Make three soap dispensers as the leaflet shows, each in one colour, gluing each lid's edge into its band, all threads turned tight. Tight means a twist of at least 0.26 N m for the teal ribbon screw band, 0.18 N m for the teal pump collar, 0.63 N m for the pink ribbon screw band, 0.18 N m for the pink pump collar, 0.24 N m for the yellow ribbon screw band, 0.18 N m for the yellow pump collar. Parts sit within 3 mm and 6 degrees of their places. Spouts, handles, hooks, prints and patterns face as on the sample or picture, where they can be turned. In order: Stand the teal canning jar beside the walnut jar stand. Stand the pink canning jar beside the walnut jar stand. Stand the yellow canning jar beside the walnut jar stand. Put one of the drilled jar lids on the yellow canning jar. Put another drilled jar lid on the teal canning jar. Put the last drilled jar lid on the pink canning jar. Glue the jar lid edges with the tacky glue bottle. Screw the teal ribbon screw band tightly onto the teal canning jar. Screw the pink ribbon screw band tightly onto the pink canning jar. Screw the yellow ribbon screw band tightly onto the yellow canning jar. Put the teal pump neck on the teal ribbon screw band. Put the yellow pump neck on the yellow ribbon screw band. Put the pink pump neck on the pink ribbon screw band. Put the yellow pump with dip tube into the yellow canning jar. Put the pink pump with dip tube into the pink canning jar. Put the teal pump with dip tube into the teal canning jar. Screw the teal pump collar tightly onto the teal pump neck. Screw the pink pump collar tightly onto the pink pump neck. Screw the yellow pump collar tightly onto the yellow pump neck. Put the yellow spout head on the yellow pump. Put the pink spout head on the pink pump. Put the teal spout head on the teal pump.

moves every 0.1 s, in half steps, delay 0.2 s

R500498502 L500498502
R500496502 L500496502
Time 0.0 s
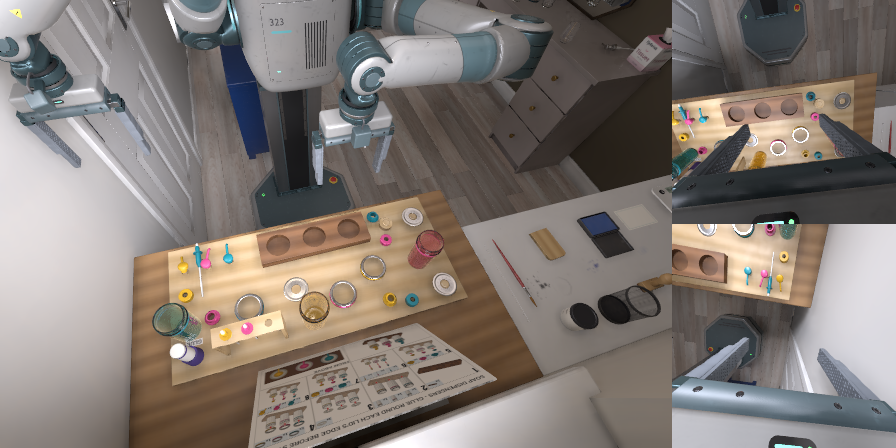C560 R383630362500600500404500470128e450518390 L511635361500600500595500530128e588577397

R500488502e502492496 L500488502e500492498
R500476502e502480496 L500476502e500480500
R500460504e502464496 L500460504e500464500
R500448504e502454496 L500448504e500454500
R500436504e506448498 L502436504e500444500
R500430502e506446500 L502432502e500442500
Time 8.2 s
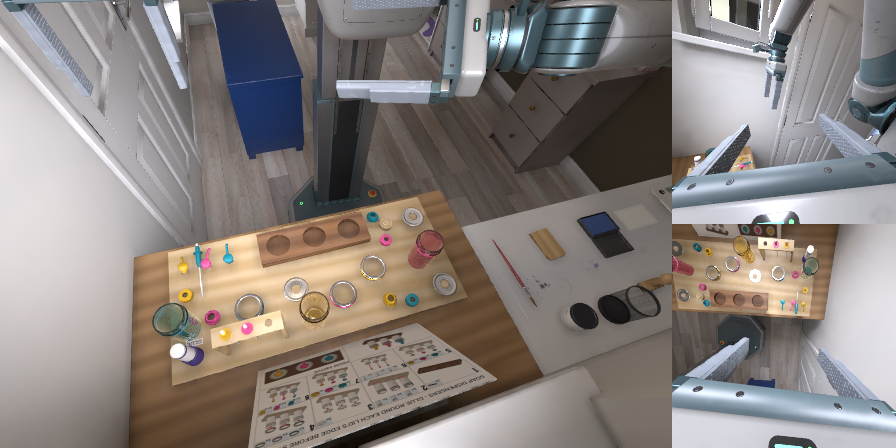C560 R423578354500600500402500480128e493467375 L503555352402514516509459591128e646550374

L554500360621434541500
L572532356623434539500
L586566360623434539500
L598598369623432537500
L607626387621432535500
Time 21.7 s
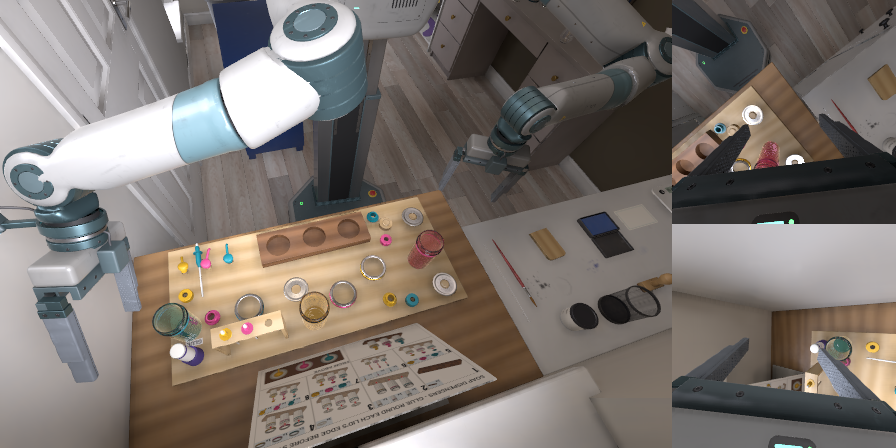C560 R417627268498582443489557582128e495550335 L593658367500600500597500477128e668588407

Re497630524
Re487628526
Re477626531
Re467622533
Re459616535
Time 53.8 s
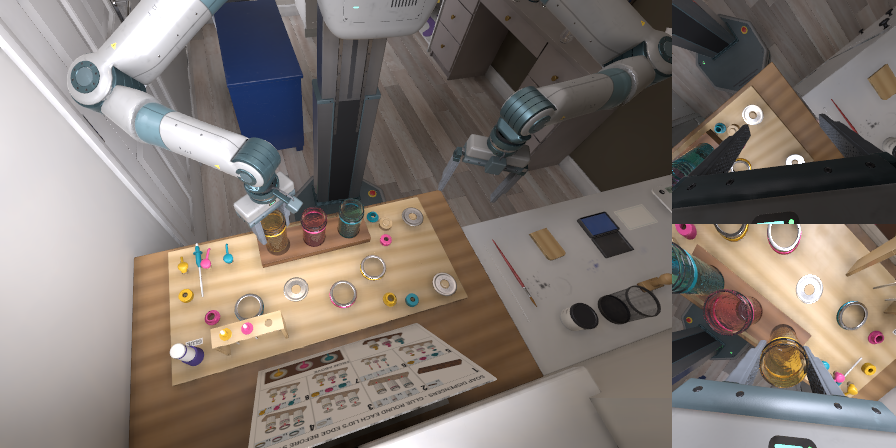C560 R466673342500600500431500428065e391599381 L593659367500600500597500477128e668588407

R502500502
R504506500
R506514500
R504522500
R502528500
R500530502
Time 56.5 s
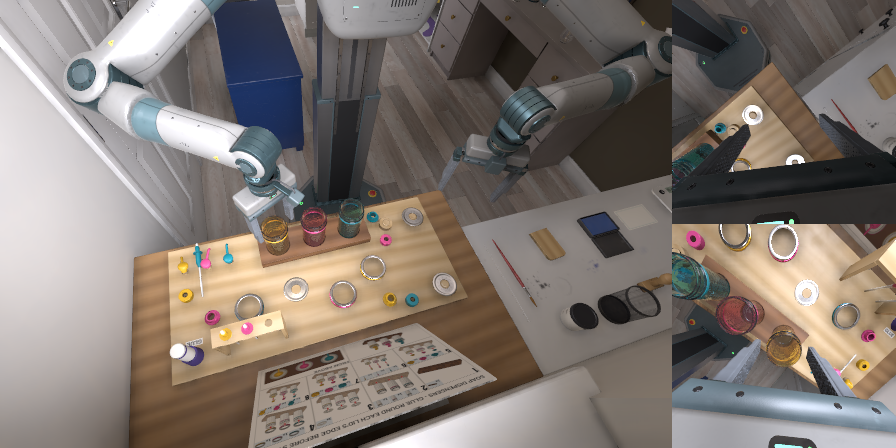C560 R468665341500600499430500429085e391597379 L593658367500600500597500477128e668588407

R525540447500520500500
R530572429500522500500
R532592417500524500500
R536602413498524500500
R534602413498524500500
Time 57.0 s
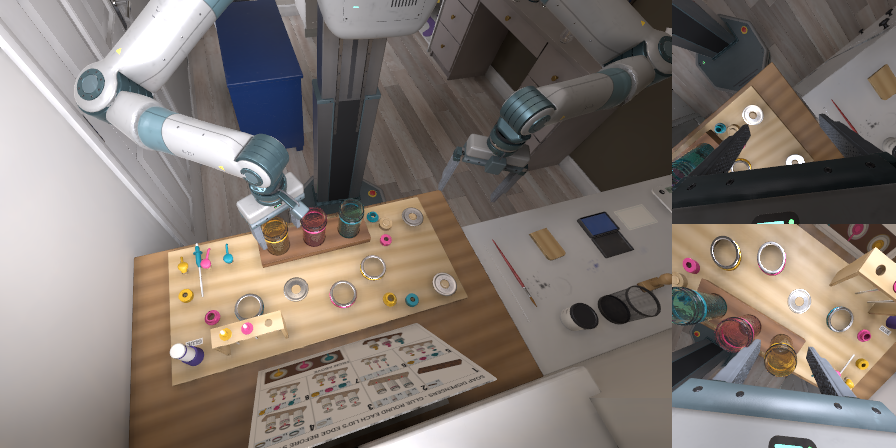C560 R472666334500600501422500438085e397600374 L593658367500600500597500477128e668588407

R534598417498524500500
R526584429498522500500e571534472
R520564445498516500500
R513540466496510500500
hold
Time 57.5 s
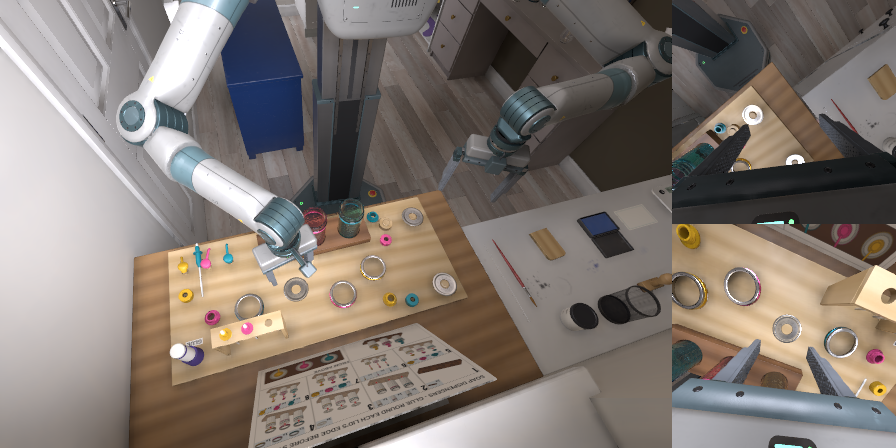C560 R479686317500600502413501451085e412610369 L593658367500600500597500477128e668588407

R502508494
hold
hold
R500498502
R500500502
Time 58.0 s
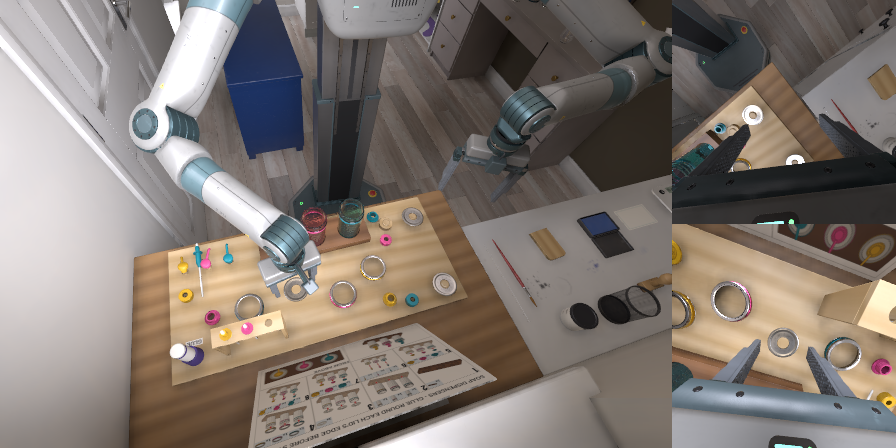C560 R480691312500600500411500455085e416612367 L593658367500600500597500477128e668588408

R502508502
R502520504
R502534504
R502544504
R502542504
R502534504
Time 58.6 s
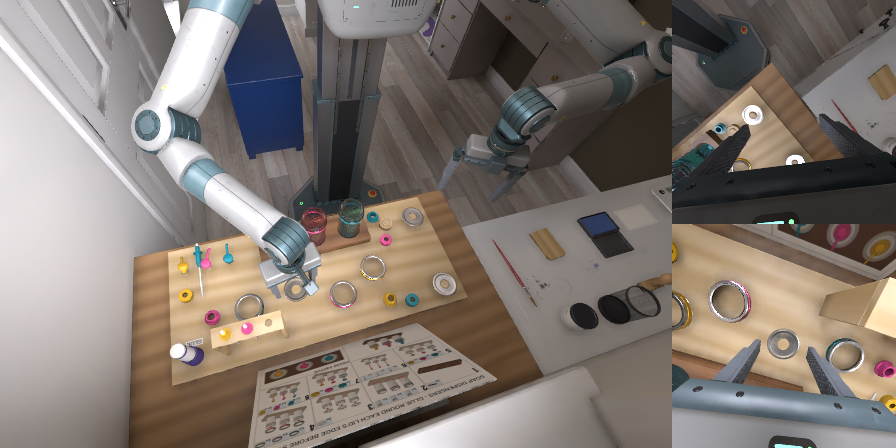C560 R481694312500600500411500455085e417613368 L593658367500600500597500477128e668588408

R500520502
hold
hold
hold
hold
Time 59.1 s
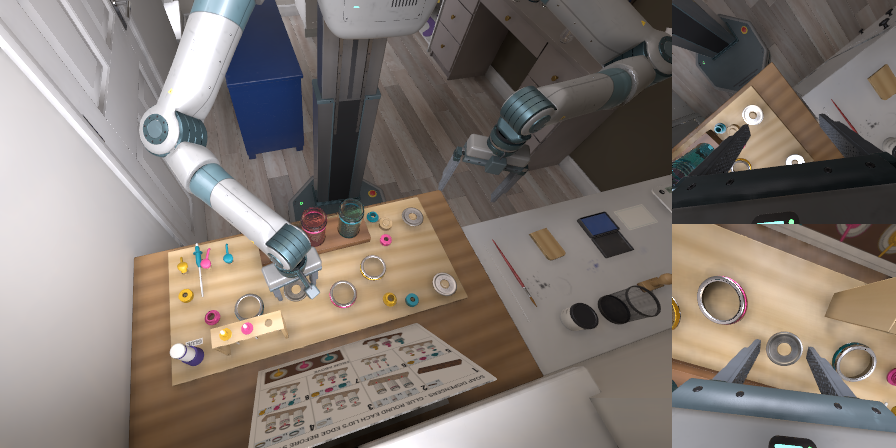C560 R481700312500600500411500455085e419615368 L593658367500600500597500477128e668588407

R500502502500500500497
hold
R500502502500500500497
hold
R498502502500500500497
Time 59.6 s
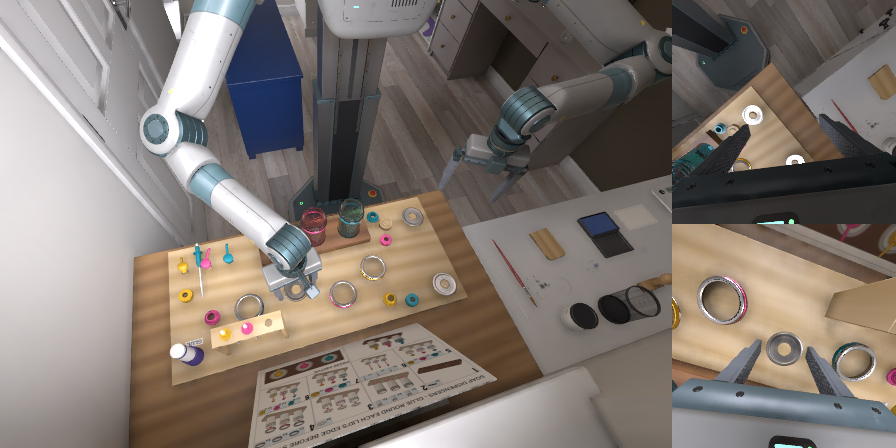C560 R481700312500600500411500455080e419615368 L593659367500600500597500477128e668588407

hold
R498502502500500500497
hold
R500502502500500500497
hold
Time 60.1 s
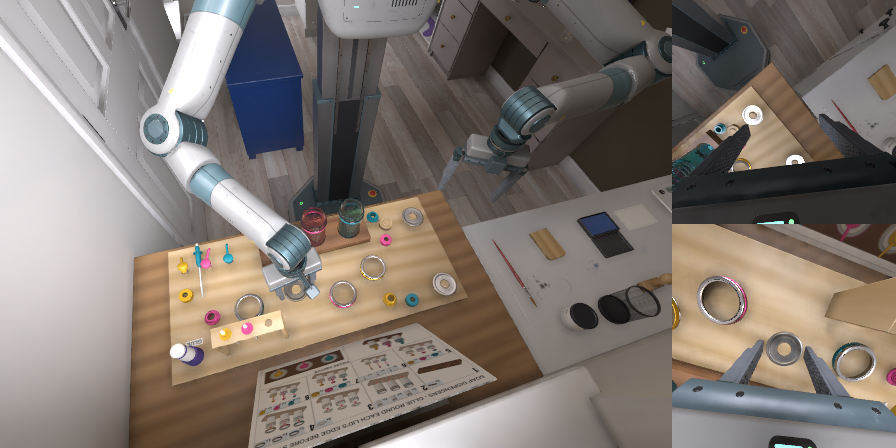C560 R481700312500600500411500455075e419615368 L593659367500600500597500477128e668588407

R498502502500500500497
hold
R500502502500500500497
hold
R500502502500500500497
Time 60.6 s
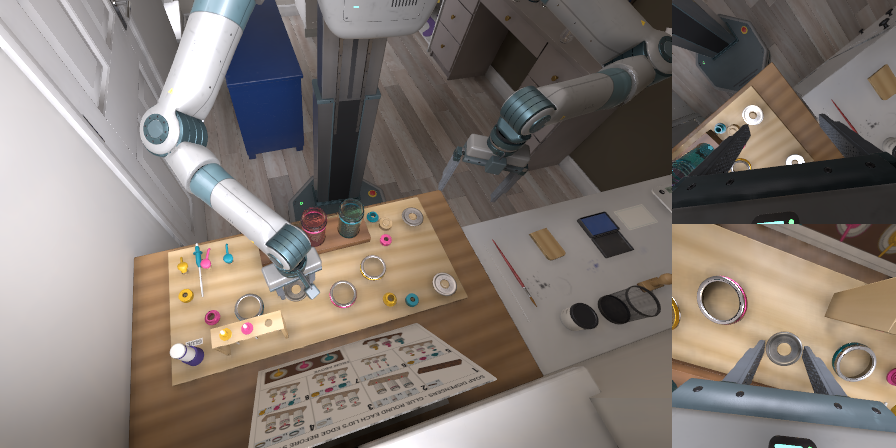C560 R481700312500600500411500455067e419615368 L593658367500600500597500477128e668588407

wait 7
R498494502
R498482502
R496456508
R492422516
R487392528
R483374536
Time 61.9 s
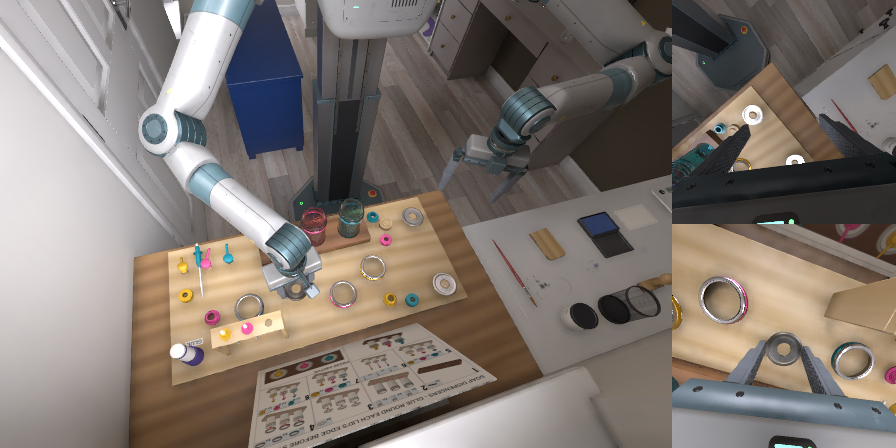C560 R481698312500600500411500455066e418615368 L593659367500600500597500477128e668588407

R481364541
R481362543
R481368547
R476382555
R470410567e450456511
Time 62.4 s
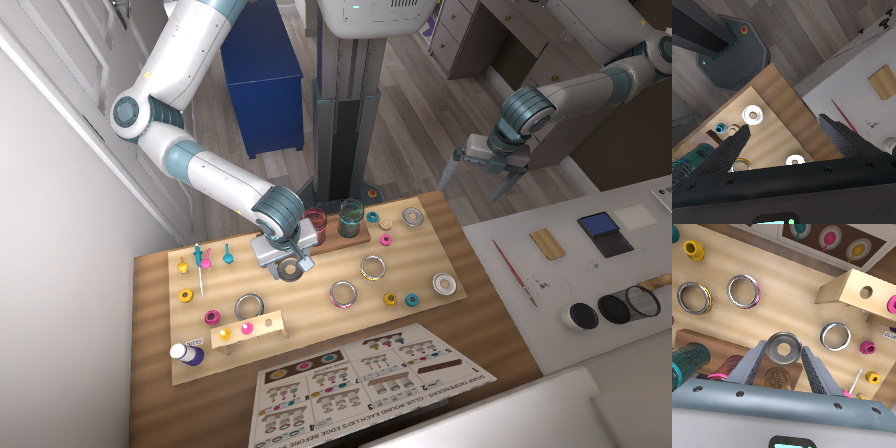C560 R478674319500600499411500455066e408606368 L593658367500600500597500477128e668588408

R464444577
R466480575
R476508557
R487516532
R494514514
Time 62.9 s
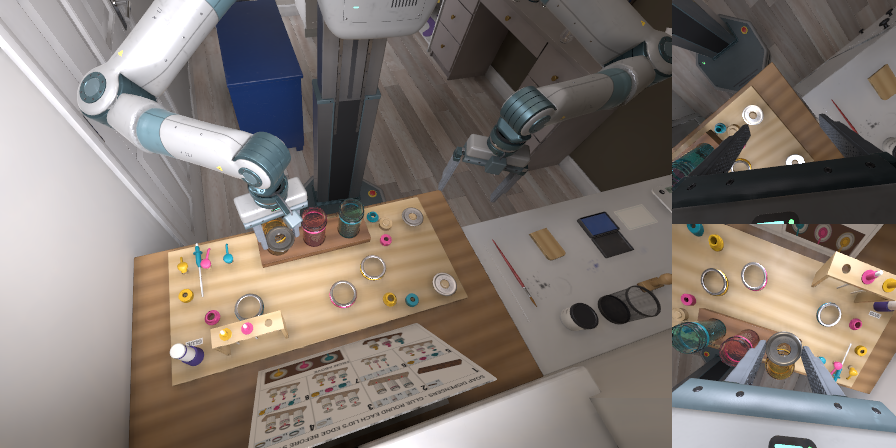C560 R472658331500600499411500455066e398599372 L593658367500600500597500477128e668588407

hold
hold
hold
hold
R496502512
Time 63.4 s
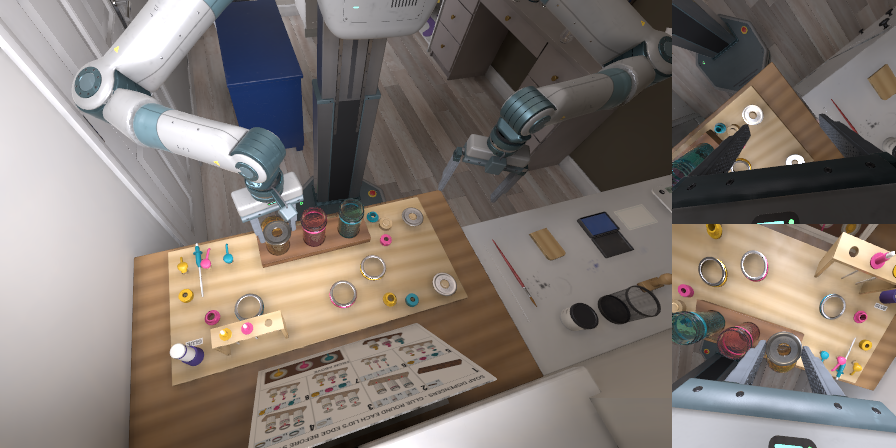C560 R470660335500600500411500455066e395599375 L593659367500600500597500477128e668588407

R491506520
R485510534
R479514543
R481516539
R487518528
R494518514
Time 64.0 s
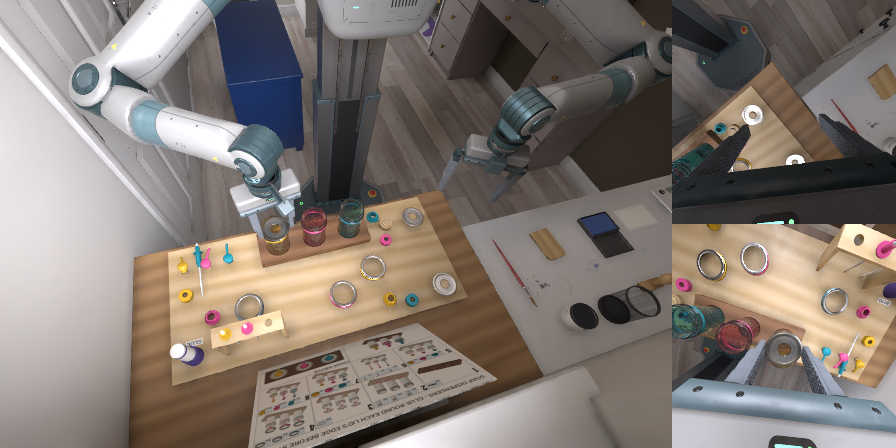C560 R468662339500600500411500455066e393598378 L593659367500600500597500477128e668588407

R498518506
hold
hold
hold
hold
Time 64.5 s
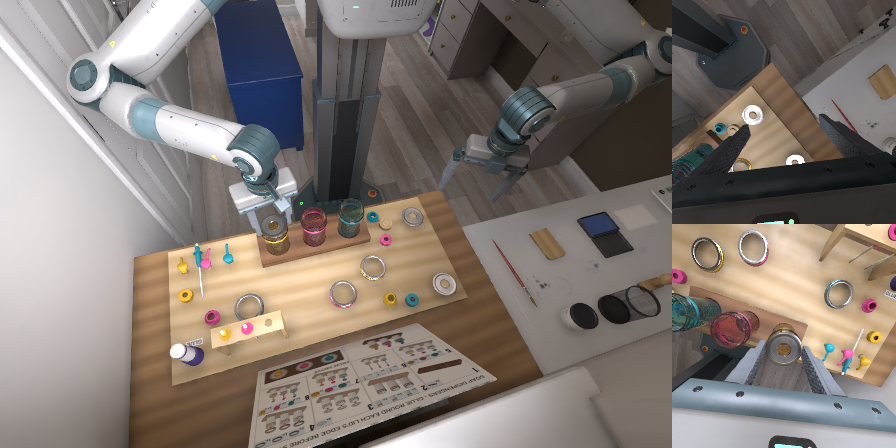C560 R467666342500600500411500455066e391599380 L593659367500600500597500477128e668588407

R500498502500500500518 L498504492500500500460
R500496502 L495514478500500500460
R498486500 L491528450500500500460
R492472496 L486542426500500500489
R472456483 L481554404
R449446467 L479562393
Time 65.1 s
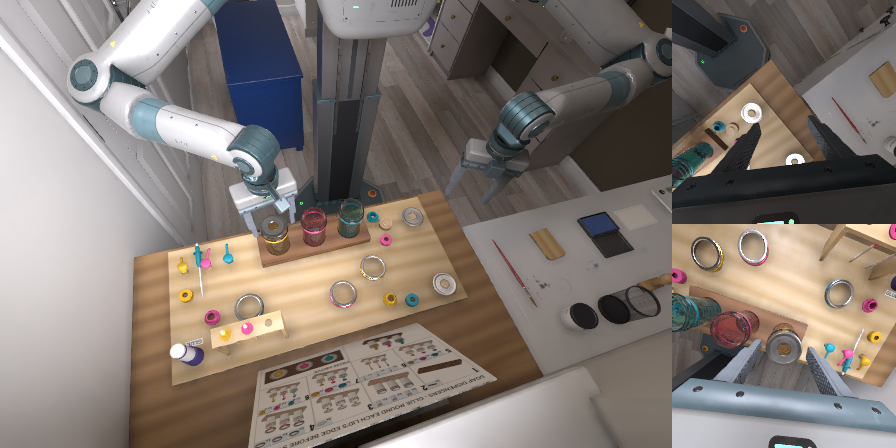C560 R467666342500600500411500455084e391599380 L592660364500600501597500477086e666589406

R429440454 L477566385
R421438448 L477568383e426524438
R431450458 L477568383e422522438
R449462467 L479568383
R472478483 L479564387
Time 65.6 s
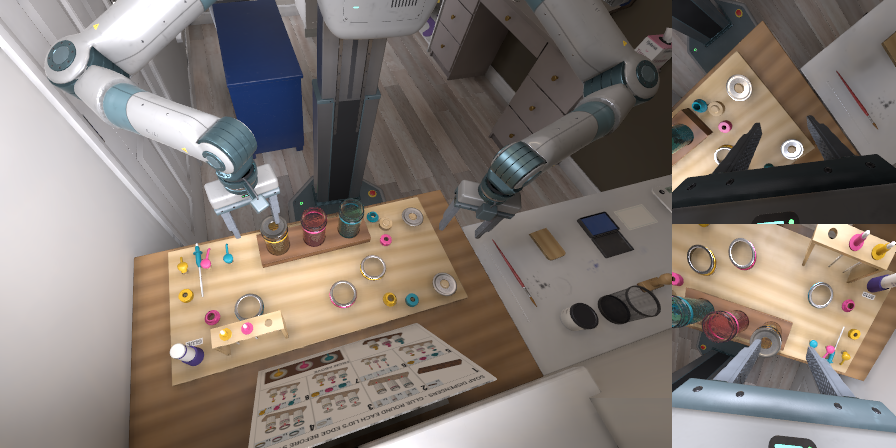C560 R457656335500600500411500455084e385590381 L588673343500600502597500477084e654595395

L481558394496500500500
L486546416
L490532442
L495516468
hold
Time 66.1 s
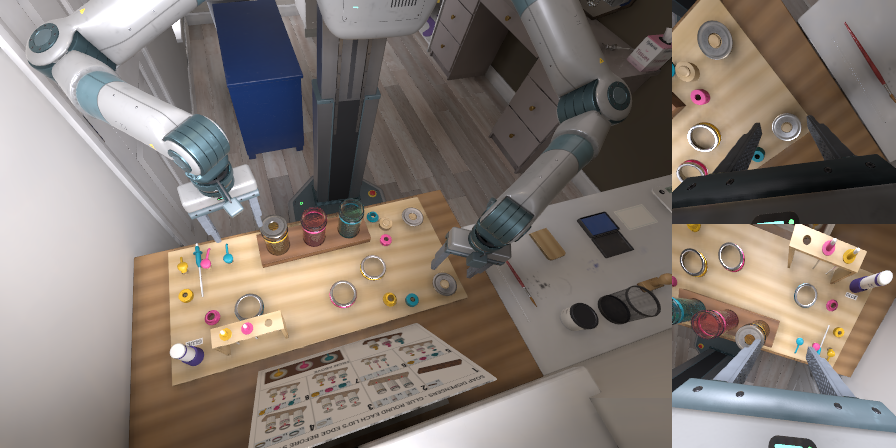C560 R450651331500600500411500455084e382586382 L584685321500600501597501477084e638599384

hold
hold
hold
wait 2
L504500504
hold
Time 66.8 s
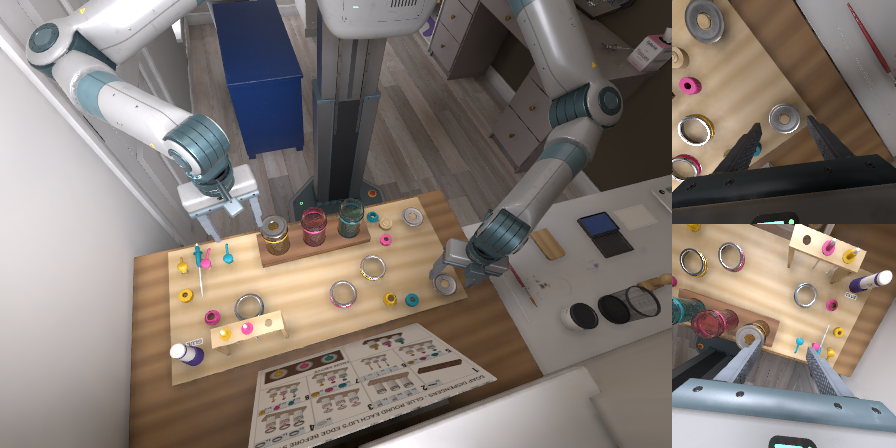C560 R450651331500600500411500455084e382586382 L583688317500600500597500477084e634600382

hold
hold
L502498502
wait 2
L502508502
L502520502
L502534502
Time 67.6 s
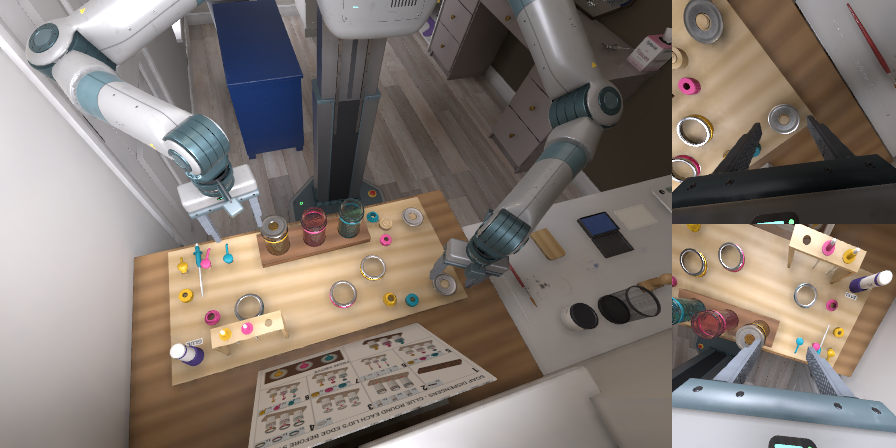C560 R450651331500600500411500455084e382586382 L583688317500600500597500477084e635600382

L500542502
L500540502
L500532502
hold
L502508502
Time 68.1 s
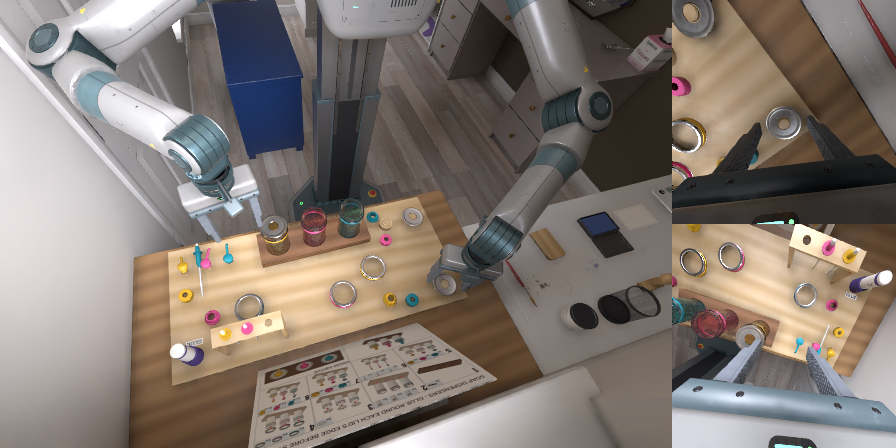C560 R450651331500600500411500455084e382586382 L583695317500600500597500477084e632603383

hold
hold
hold
L500498502500500500497
hold
L500498502500500500497
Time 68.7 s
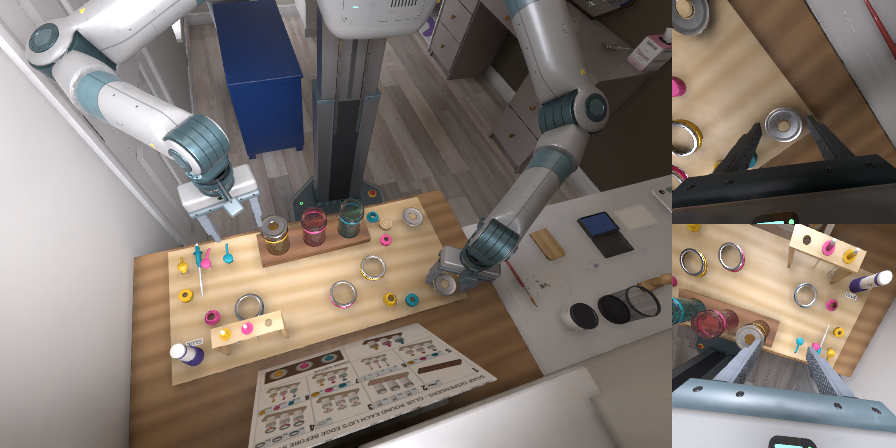C560 R450651331500600500411500455084e382586382 L583697317500600500597500477084e631604383

hold
L502498502500500500497
hold
L502498504500500500497
hold
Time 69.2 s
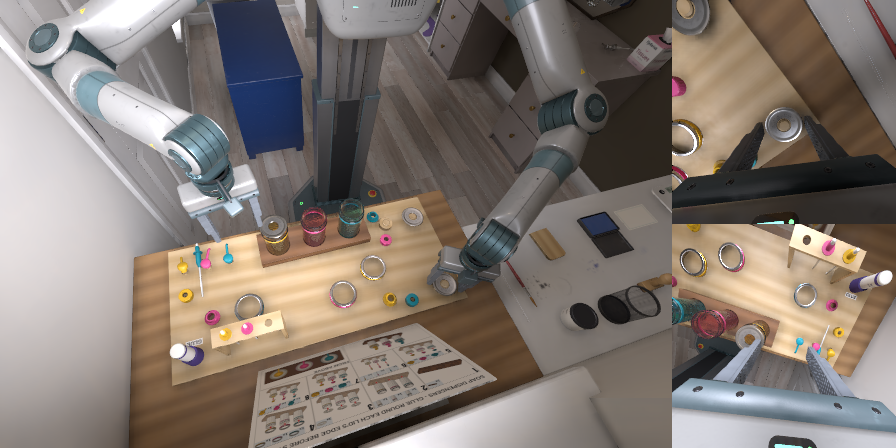C560 R450651331500600500411500455084e382586382 L583697317500600500597500477076e631604383

L502498504500500500497
hold
L502498502498500500497
hold
L500498502500500500497
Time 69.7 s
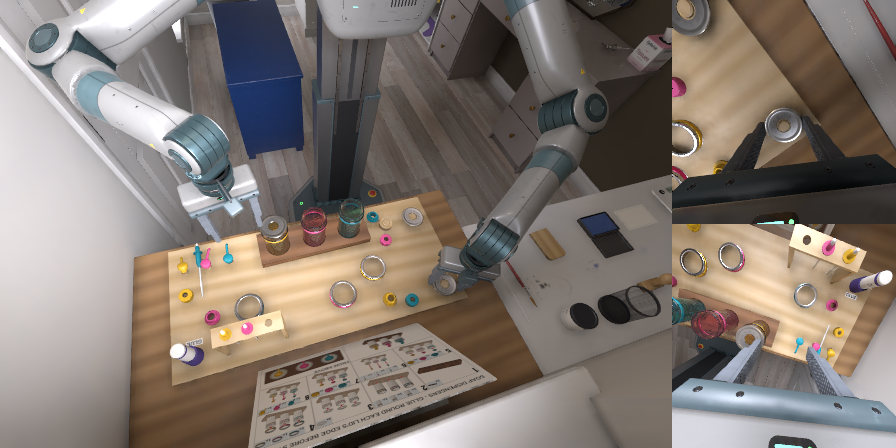C560 R450651331500600500411500455084e382586382 L583697317500600501597500477067e631604383

L500498502500500500500
hold
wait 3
L502496502
L500486504
L494472506
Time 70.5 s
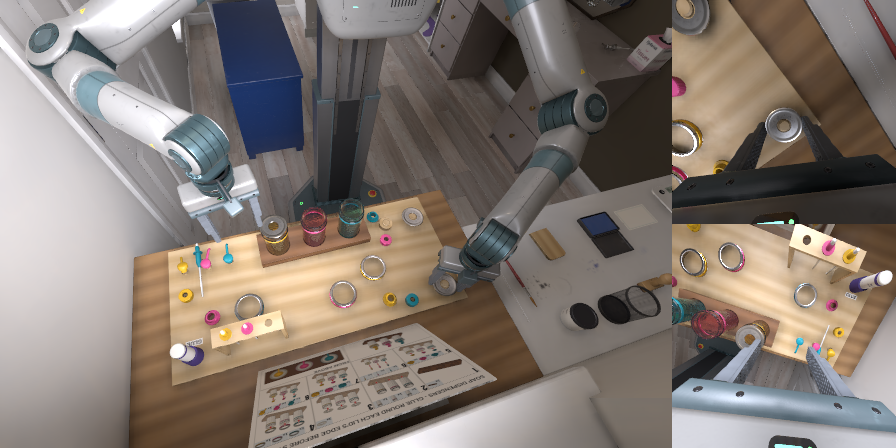C560 R450651331500600500411500455084e382586382 L583697317500600500597500477067e631604383

L472456517e506482490
L447444529e500480486
L421434542
L405428549
L395424553
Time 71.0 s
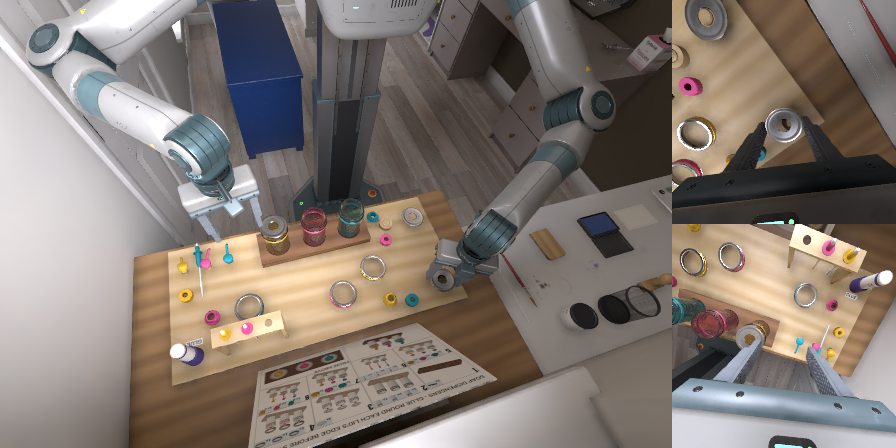C560 R450651331500600500411500455084e382586382 L578690319500600500597500477067e633602382

L393424555
L394424555
L394424555
L396424555
L393424555e439482464
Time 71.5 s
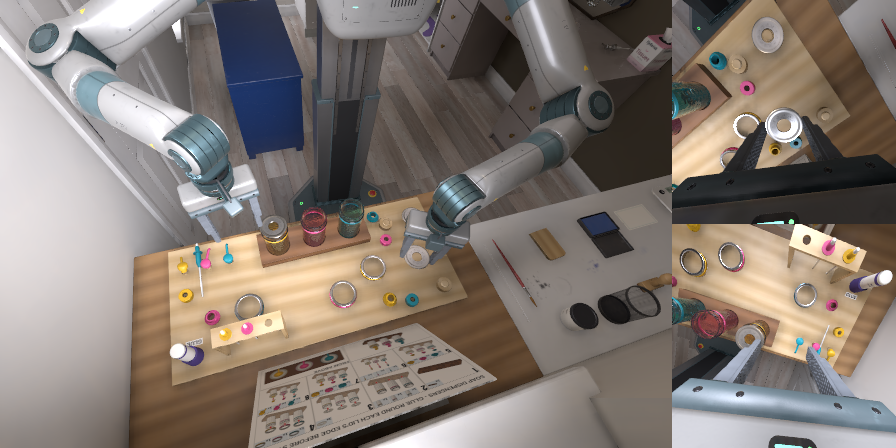C560 R450651331500600500411500455084e382586382 L558676329500600500597499477067e628600378

L391428555
L392432557
L386446559
L384462559
L390480557
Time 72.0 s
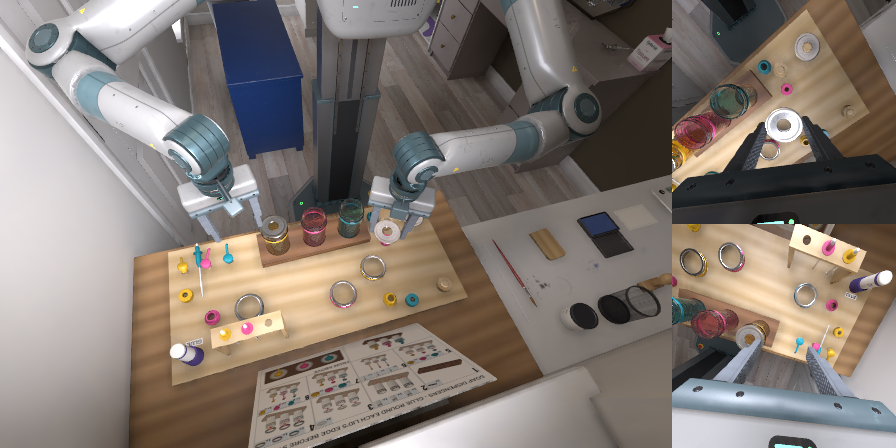C560 R450651331500600500411500455084e383586382 L536661339500600500597500477066e616597372

L405494551
L435508536
L463518521
L486518510
hold
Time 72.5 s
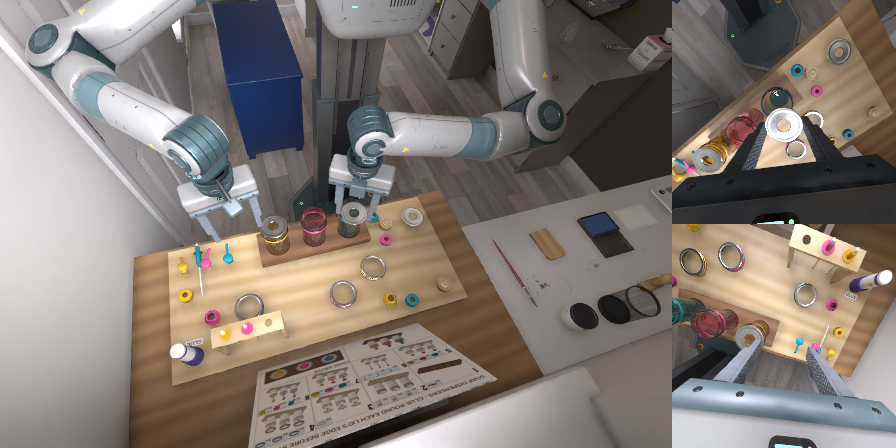C560 R450651331500600500411500455084e383586382 L516659349501600500597499477066e599599368

hold
hold
hold
L502500512
L505504522
L509510538
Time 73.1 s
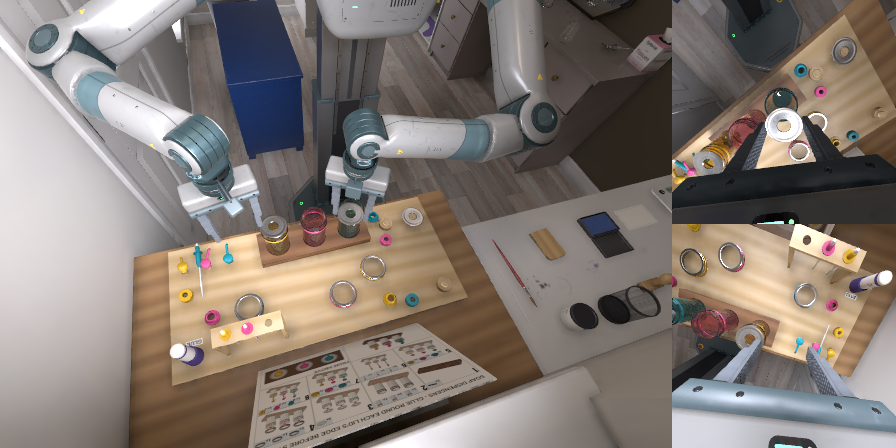C560 R450651331500600500411500455084e383586382 L515661350500600500597500477066e598600369

L511514548
L511516542
L509518530e508510508
L504520514
L502518508
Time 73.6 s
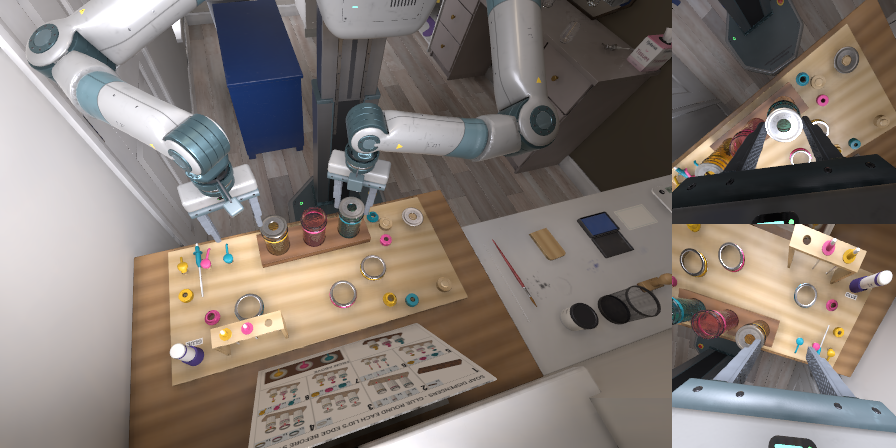C560 R450651331500600500411500455084e383586382 L516663356500600500597500477066e600603371

hold
hold
L502502502
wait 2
L502500502
hold
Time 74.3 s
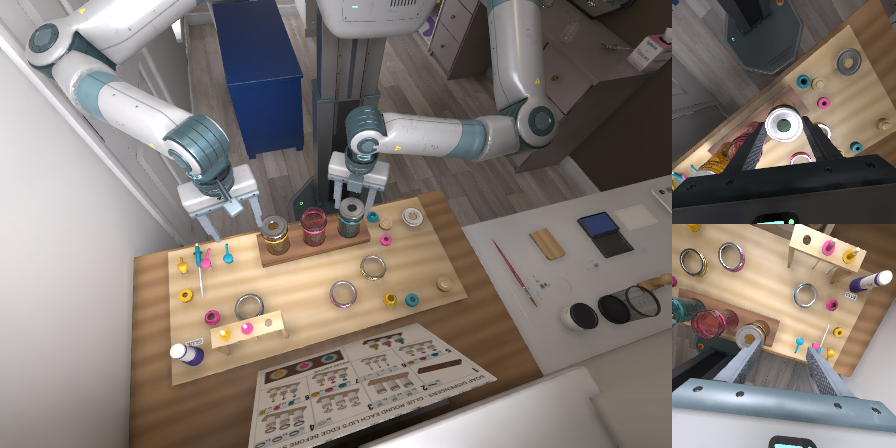C560 R450651331500600500411500455084e383586382 L517666357501600500597499477066e600604372

hold
L502500502500500502518
hold
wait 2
L502490504
L504480504
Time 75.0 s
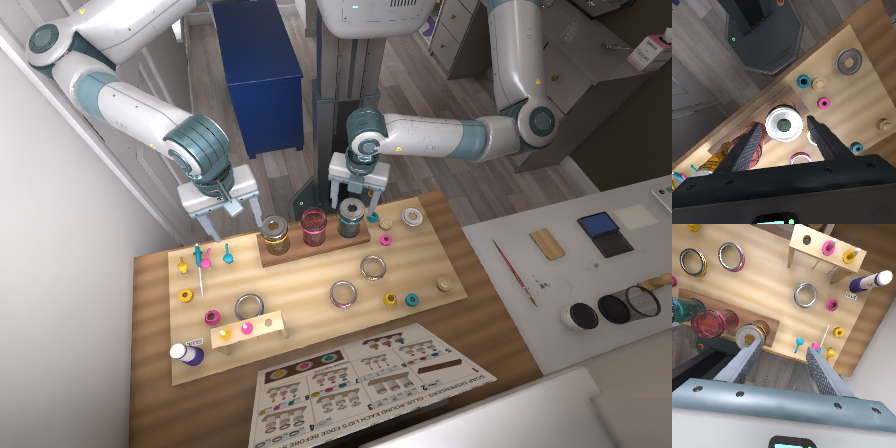C560 R450651331500600500411500455084e383586382 L517666357500600500597500477084e600604372

L520472507
L544470513
L575474522
L603478531
L621492537
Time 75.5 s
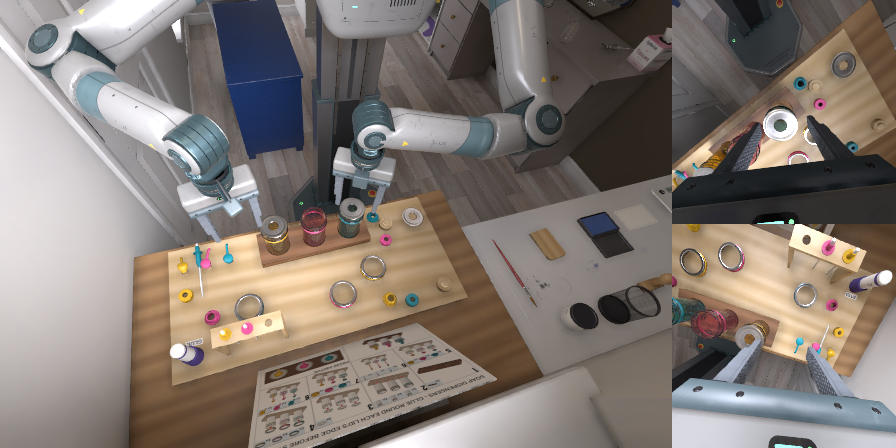C560 R450651331500600500411500455084e383586382 L520662358500600500597500477084e603603371

L627508538
L623534537e616504553
L615558533
L605578529
L597590529
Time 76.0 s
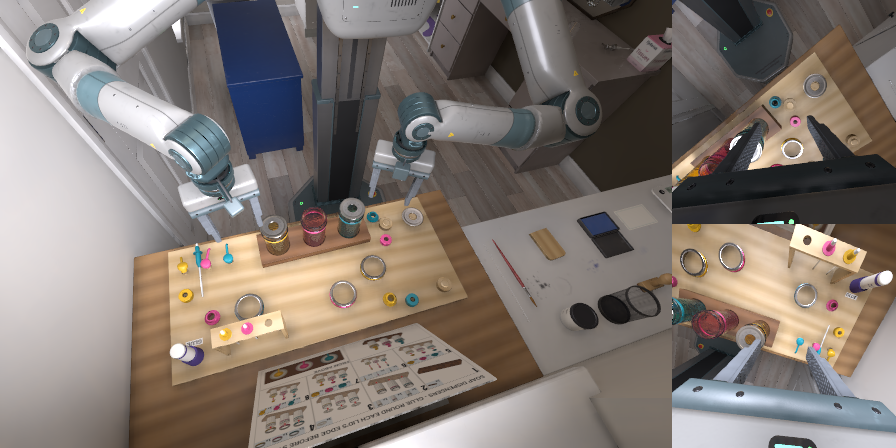C560 R450651331500600500411500455084e383586382 L543664364499600500597501477084e625603379

L591594527
L585592526
L571578522
L553560519
L534536511
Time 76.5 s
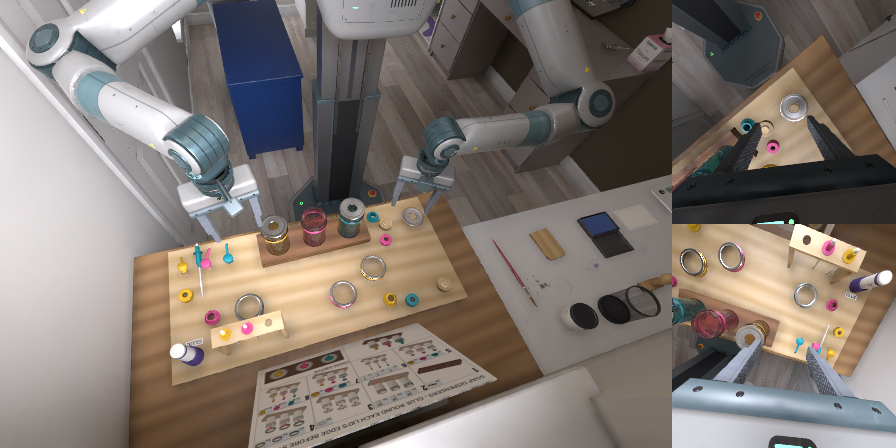C560 R450651331500600500411500455084e382586382 L562681369500600500597500477084e642607393

R500498502 L518518507
hold
hold
hold
L502510502
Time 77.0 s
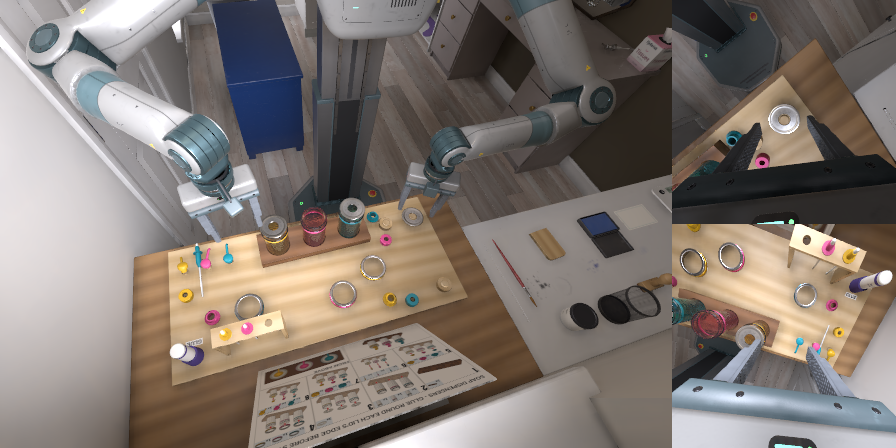C560 R450651331500600500411500455084e383586382 L567688371500600500597500477084e647609399

L502520500
L502536500
L502542500e490512502
L500542502
L500532502
L500520502
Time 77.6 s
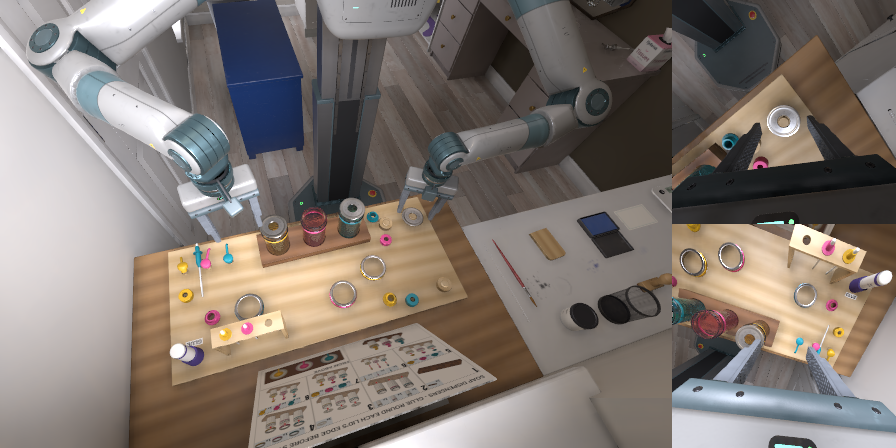C560 R450651331500600500411500455084e382586382 L568693371500600500597500477084e646611400

hold
hold
hold
hold
L502498502500500500497
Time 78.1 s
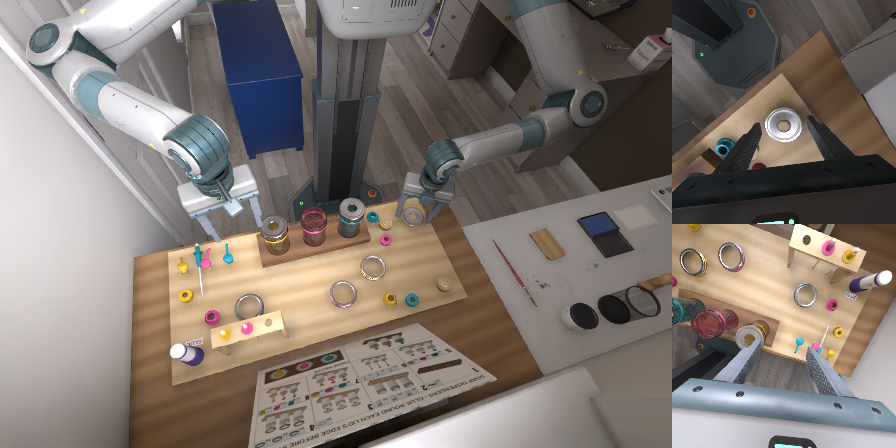C560 R450651331500600500411500455084e382586382 L567697371500600500597500477084e645612401

hold
hold
L502498502500500500497
hold
L500498502500500500497
hold
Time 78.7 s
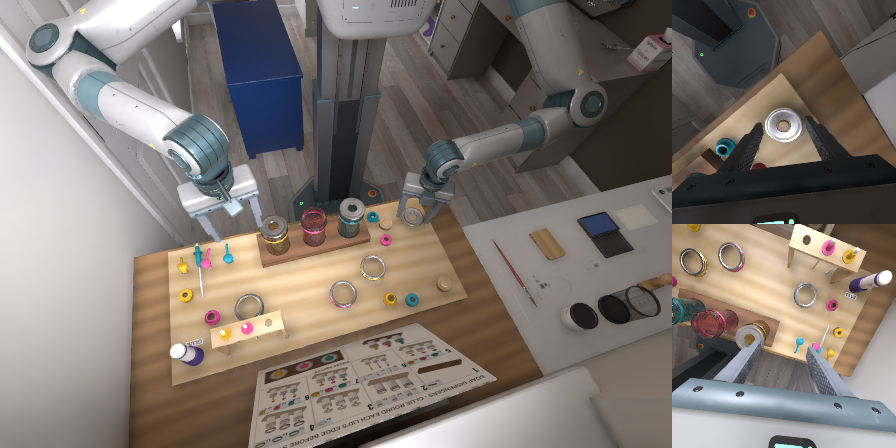C560 R450651331500600500411500455084e382586382 L568697371500600500597500477078e645612400

L500498502500500500497
hold
L502500502500500500497
hold
L502500502500500500497
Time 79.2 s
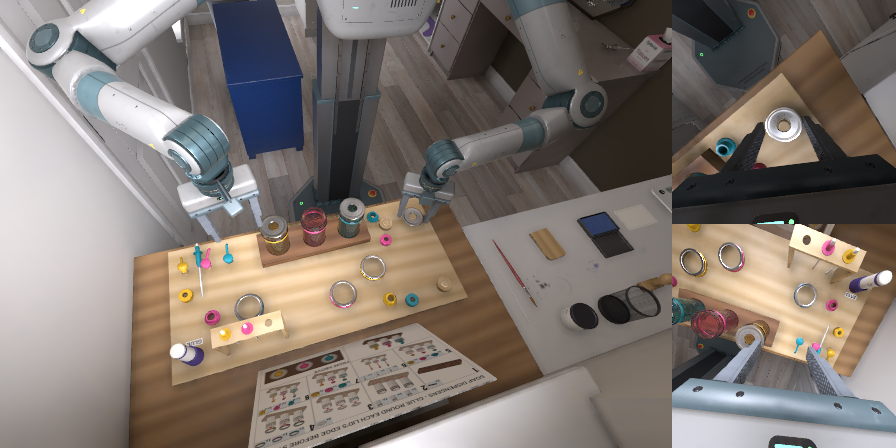C560 R450651331500600500411500455084e383586382 L567697371500600500597500477069e645612400

hold
L500498504500500500497
hold
hold
L502498502
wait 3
L500492502
L498480500498502500500
L484460496498506500500
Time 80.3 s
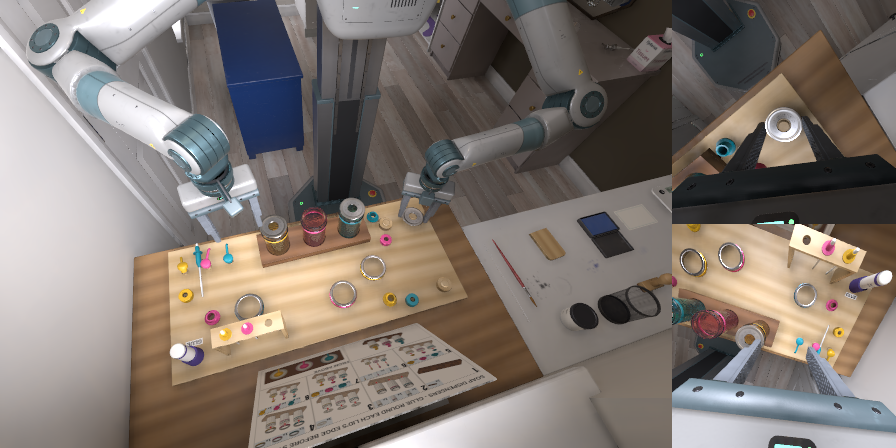C560 R450651331500600500411500455084e383586382 L568697371500600501597500477068e645612400

L460440489500514500500
L433422482500522500500
L415412476500530500500
L405406475500534500500e426462414
L401404473500536500500e418456412
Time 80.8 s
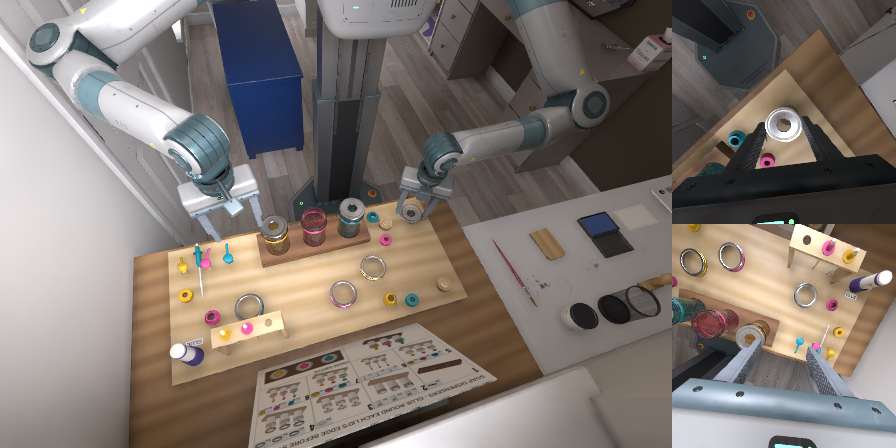C560 R450651331500600500411500455084e382586382 L563689369500600500596500471068e642610396

L399402473500536500500e412452414
L397402473500536500500e408450419
L395408473500536500500
L389416469500536500500
L381430467500538500500
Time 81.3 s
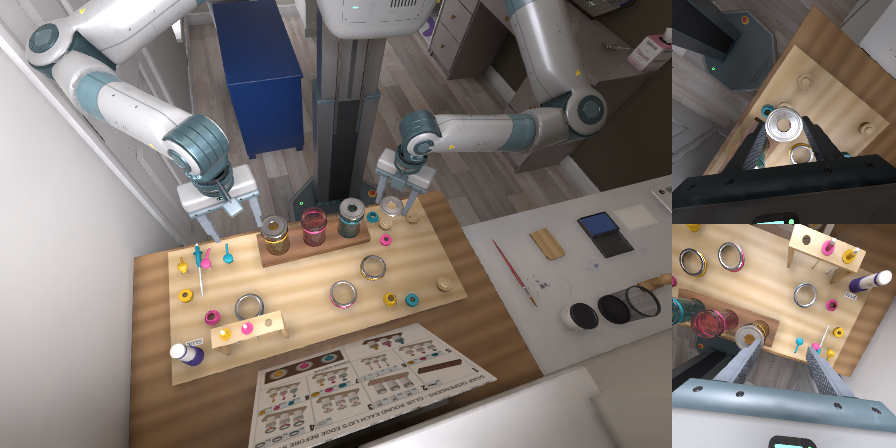C560 R450651331500600500411500455084e383586382 L543670363500600500586500449068e626602379

L375444465500538500500
L371462464500538502500
L367480464500536502500
L365494462500536502500
L363504462498536502500
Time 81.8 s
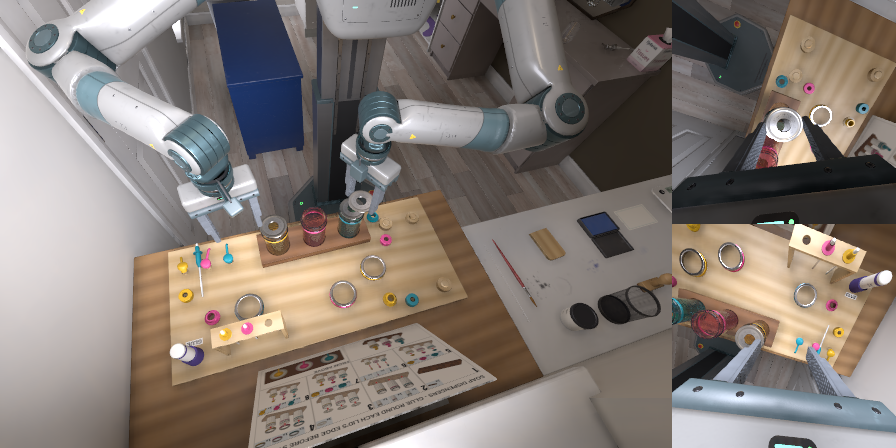C560 R450651331500600500411500455084e383586382 L519657356501600500570500429068e603593366

L371508464498534500500
L385510469498530500500e378478497
L411514476498524502500
L444520486
L472522493498508502500
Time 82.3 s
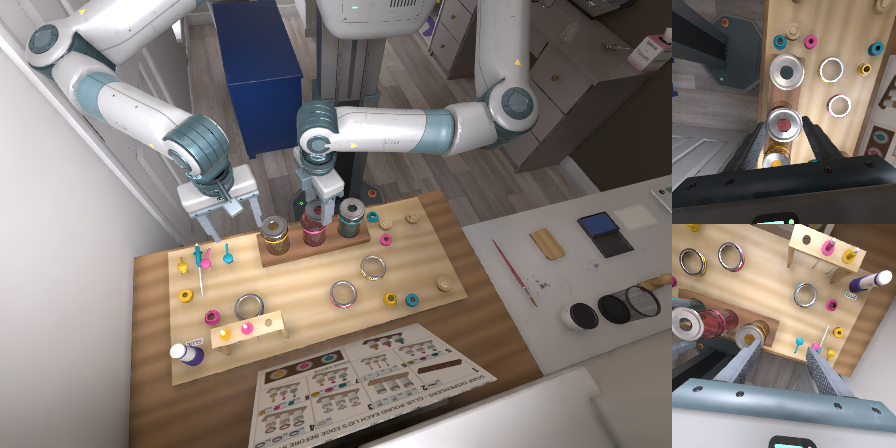C560 R450651331500600500411500455084e383586382 L492657348501600501551501414068e576590363

hold
hold
hold
hold
hold
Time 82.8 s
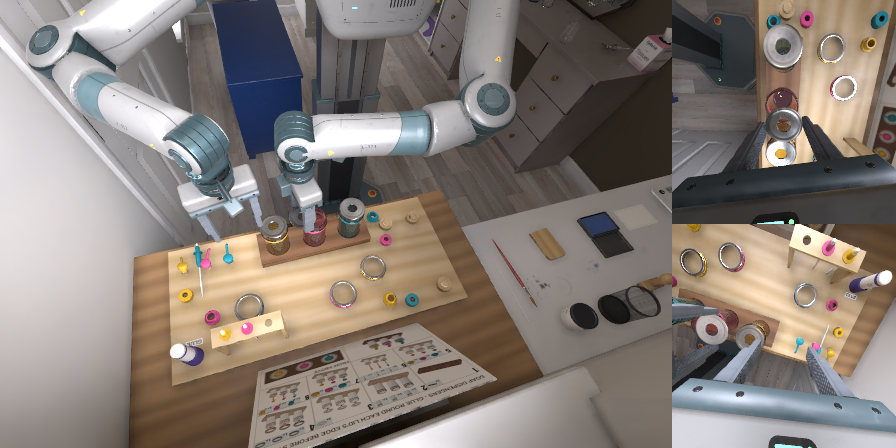C560 R450651331500600500411500455084e383586382 L485661346500600501545500411068e568589364

L510502506
L520504511
L533510519
L541512523
L535516521
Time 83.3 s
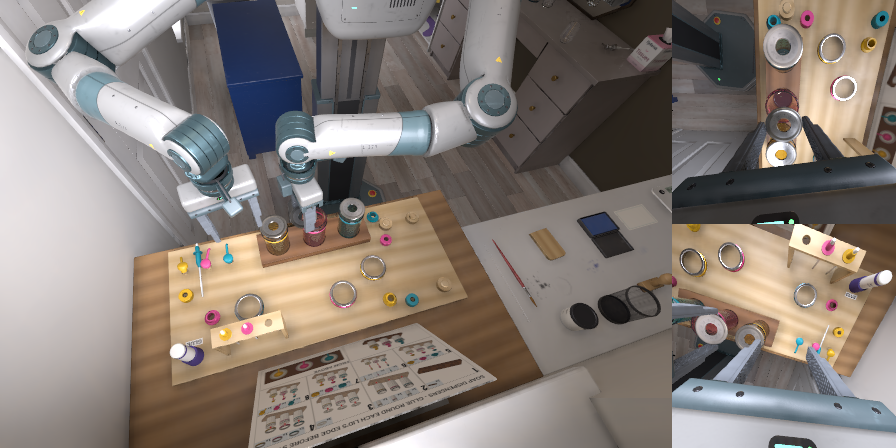C560 R450651331500600500411500455084e383586382 L485661347500600500545500411068e569590364

L524518515
L512518508
L506516504
L502512502
hold
